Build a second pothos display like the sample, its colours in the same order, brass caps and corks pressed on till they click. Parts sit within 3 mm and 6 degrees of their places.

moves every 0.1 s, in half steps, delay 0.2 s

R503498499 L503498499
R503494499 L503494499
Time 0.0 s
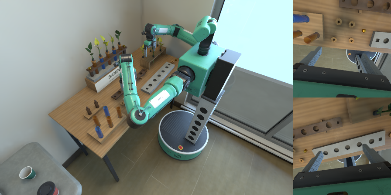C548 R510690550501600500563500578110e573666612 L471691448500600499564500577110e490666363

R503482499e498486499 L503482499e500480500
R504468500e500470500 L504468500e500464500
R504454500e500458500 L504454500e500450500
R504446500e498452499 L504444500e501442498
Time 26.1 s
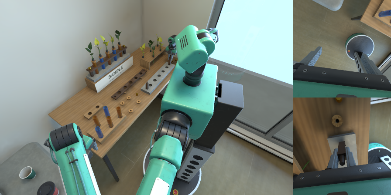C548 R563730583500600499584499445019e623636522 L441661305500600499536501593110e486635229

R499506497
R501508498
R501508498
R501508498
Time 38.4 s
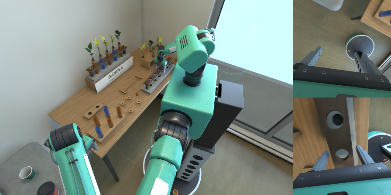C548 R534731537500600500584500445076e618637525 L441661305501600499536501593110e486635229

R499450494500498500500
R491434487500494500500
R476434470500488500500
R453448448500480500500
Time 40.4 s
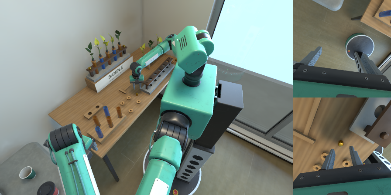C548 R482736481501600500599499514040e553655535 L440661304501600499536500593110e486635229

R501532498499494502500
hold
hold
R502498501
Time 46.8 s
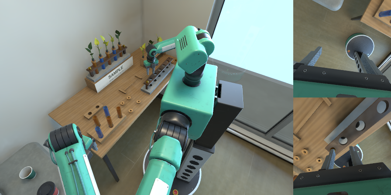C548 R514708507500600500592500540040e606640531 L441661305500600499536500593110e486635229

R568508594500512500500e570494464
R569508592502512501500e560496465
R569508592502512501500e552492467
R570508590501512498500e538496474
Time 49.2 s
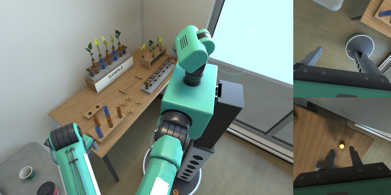C548 R586742610500600499600500494040e605642531 L441661305500600499536501593110e486635229

hold
R501498498
hold
R499504497
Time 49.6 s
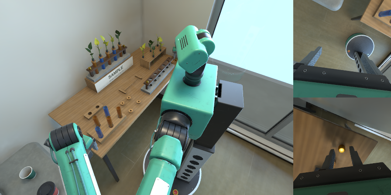C548 R586744610500600500600500494040e604643532 L441661305500600499536501593110e486635229

R498516496
R499522494
R499524497502502501460
R499518497
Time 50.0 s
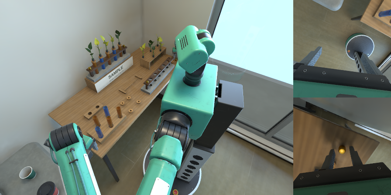C548 R585748610500600500600500494040e602643532 L441661305500600499536501593110e486635229

R499508497500500500500
R501500498
hold
hold
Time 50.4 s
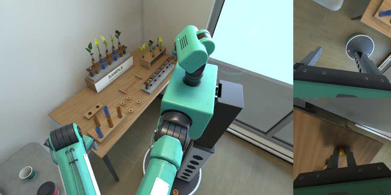C548 R585750610500600500600500494021e600644533 L441661305500600499536501593110e486635229

R502482497
R500460493
R490434479
R473418464
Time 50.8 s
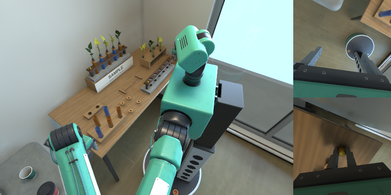C548 R585747609500600500600500494021e604643532 L441661305501600499536501593110e486635229

R461414449
R452420438
R444430431497498501500
R441440426
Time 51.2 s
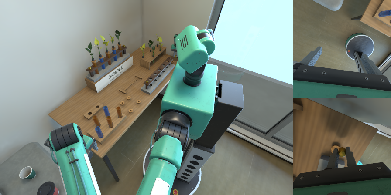C548 R578730600500600501600500494021e619638525 L441661305500600499536501593110e486635229

R443452430
R450462437
R464482453e513504491
R477500469e505506496
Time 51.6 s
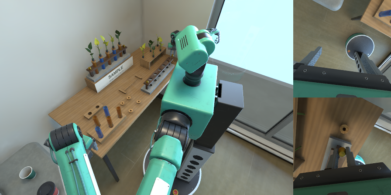C548 R566720586500600500600500494021e626635520 L441661305501600499536501593110e486635229

R491506485
hold
hold
hold
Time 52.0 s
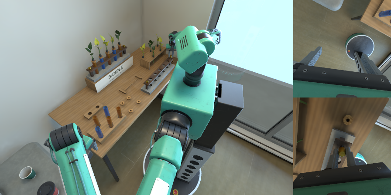C548 R563720582500600500600500494021e627636520 L441661305500600499536501593110e486635229

hold
R500502500
R501506503
R502508501
R501506498
R501506498
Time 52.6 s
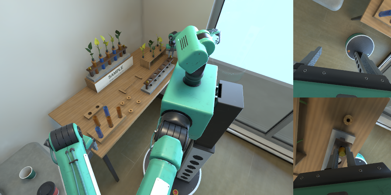C548 R563721583500600500600500494021e626636520 L441661305500600499536501593110e486635229

R501506498
R501508498
R501508498
R501508498
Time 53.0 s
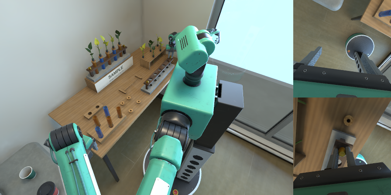C548 R563723583500600500600500495021e625636521 L441661305500600499536501593110e486635229

R501508498
R501508498
R503510499
R503506499
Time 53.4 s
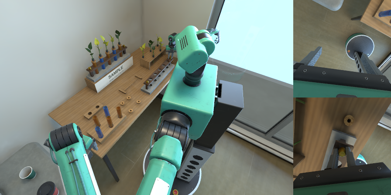C548 R563724583500600500600500494021e625636521 L441661305500600499536501593110e486635229

R503502499500500500500
R503500499
hold
hold
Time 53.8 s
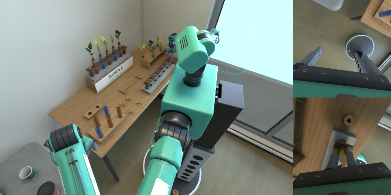C548 R563724583500600500600500495021e625636521 L441661305501600499536500593110e486635229

R503500499500500500519
hold
hold
hold
